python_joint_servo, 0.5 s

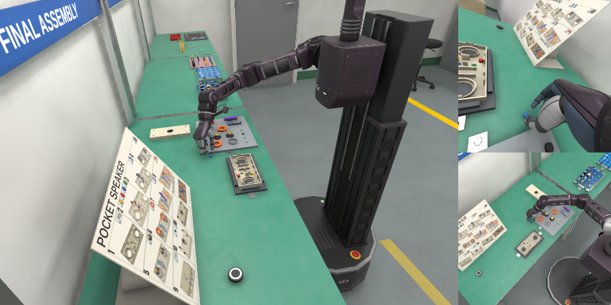R joints 66 25 -75 74 84 -53 0, 561 9 25, -21 16 -96, 68 73 -3, 8, tips 13 25 104, 13 55 105, 6 37 61, -8 34 54, -18 33 49. Torso joints 623. Base. Camera 590 924 624, -10 -82 -56, -99 15 -5
arm.servo_j([1.158, 0.437, -1.302, 1.293, 1.463, -0.930, -0.007])
arm.gripper.move(0.008)
arm.move_thumb(0.013, 0.025, 0.104)
arm.move_index(0.013, 0.055, 0.105)
arm.move_middle(0.006, 0.037, 0.061)
arm.move_ring(-0.008, 0.034, 0.054)
arm.move_little(-0.018, 0.033, 0.049)
torso.move(0.623)
base.move(0.000, 0.000, 0.000)

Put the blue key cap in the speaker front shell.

arm.servo_j([1.108, 0.307, -1.142, 0.876, 1.829, -1.127, -0.357])
arm.gripper.move(0.009)
arm.move_thumb(0.013, 0.024, 0.105)
arm.move_index(0.013, 0.058, 0.106)
arm.move_middle(0.005, 0.037, 0.063)
arm.move_ring(-0.008, 0.034, 0.055)
arm.move_little(-0.018, 0.033, 0.050)
